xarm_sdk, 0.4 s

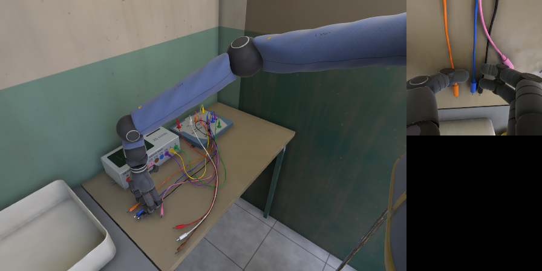R 834 146 8, -11 12 -99, -99 8 12, 19, tips 0 -22 158, 15 20 160, -15 20 160. Base. Camera 309 452 778, 48 -64 -60, -81 -59 -2
arm.set_servo_cartesian([833.6, 146.1, 8.3, 173.3, 6.3, -95.2])
arm.set_gripper_position(107)
arm.move_thumb(0.0, -21.6, 158.4)
arm.move_index(15.2, 19.9, 160.0)
arm.move_middle(-15.2, 20.2, 159.9)
base.move(0.0, 0.0, 0.0)

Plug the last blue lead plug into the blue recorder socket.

arm.set_servo_cartesian([835.2, 164.8, 4.0, 173.6, 6.2, -95.1])
arm.move_thumb(0.0, -21.5, 158.4)
arm.move_index(15.2, 20.4, 160.0)
arm.move_middle(-15.2, 20.3, 159.9)
